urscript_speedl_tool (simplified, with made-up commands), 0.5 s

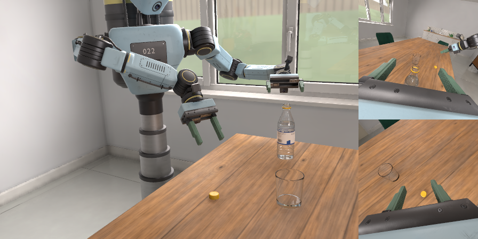R 71 344 974, 31 71 -64, -90 0 -44, 64. L 392 279 1306, -22 13 -97, -98 0 22, 110. Camera 1295, -2 28 96, 100 6 0

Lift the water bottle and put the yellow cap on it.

right: speedl(in_tool([-0.071, 0.000, 0.071, 0.00, 0.00, 0.00]), a=5)
right: rq_move(107)
left: speedl(in_tool([-0.102, 0.000, 0.014, 0.00, 0.00, 0.00]), a=5)
left: rq_move(0)
